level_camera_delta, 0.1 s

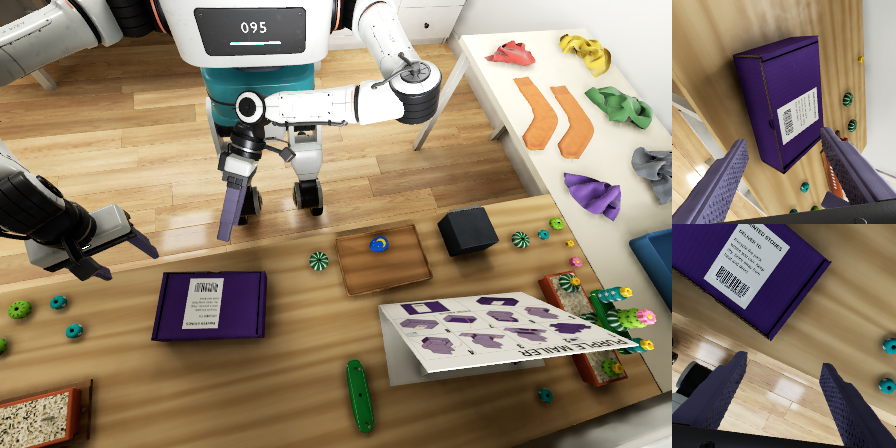R -347 633 175, 0 100 0, -85 0 -52, 80. L -169 647 267, -24 68 -69, 2 -71 -70, 80. Base. Camera 819, 10 91 40, 99 -11 0

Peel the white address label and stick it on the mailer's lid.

done
